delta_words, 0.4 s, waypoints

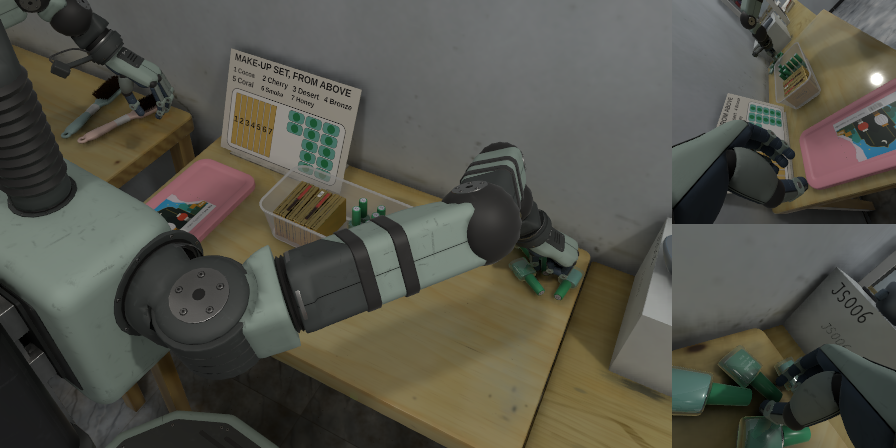R 358 779 663, 4 99 15, 97 -1 -24, 12, tips 13 22 105, 13 57 105, 6 36 62, -8 34 55. L -344 621 906, 1 100 0, -99 1 12, 23, tips 12 -22 104, 18 -57 105, 4 -57 106, -11 -57 102. Base. Camera 795, -1 71 70, 100 1 0

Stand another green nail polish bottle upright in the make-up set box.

R right 1 down 3 tipaway 0 open 1t500501500i500501500m500500501r499500499 L right 1 open 1t500501500i500500500r500501500 B500500500
